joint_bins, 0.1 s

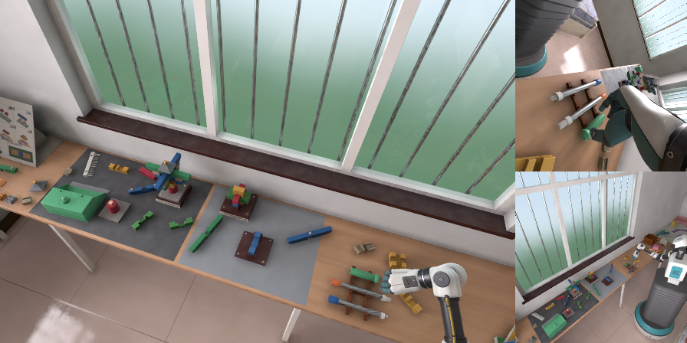R joints 26 34 94 76 -98 -91, 500 -302 113, 35 8 -93, -16 99 2, 22, tips 15 21 124, 15 72 125, 6 43 74, -10 40 66, -22 39 60. Torso joints 331. Base. Camera 103 215 1228, 64 -5 -77, -3 -100 4

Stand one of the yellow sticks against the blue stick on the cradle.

122 140 121 143 133 105 59 128 128 128 128 128 128 128 128 128 128 128 128 128 128 128 128 128 128 128
